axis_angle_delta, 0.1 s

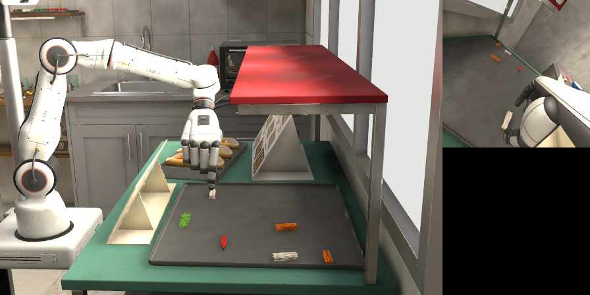R 575 -11 59, 0 0 -100, 4 -100 0, 40, tips 21 24 176, 22 109 178, 9 62 105, -14 57 94, -30 56 84. Base. Camera 720 -1406 540, -8 96 -27, 100 8 -2

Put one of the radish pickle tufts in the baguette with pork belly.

position: 0.1 0.1 -0.5; rotation: -0.87 -0.26 0.42 0.1; gripper: 4.0; thumb: 0.0 0.0 0.0; index: 0.0 0.0 0.0; middle: 0.0 0.0 0.0; ring: 0.0 0.0 0.0; little: 0.0 0.0 0.0
base: 0.0 0.0 0.0
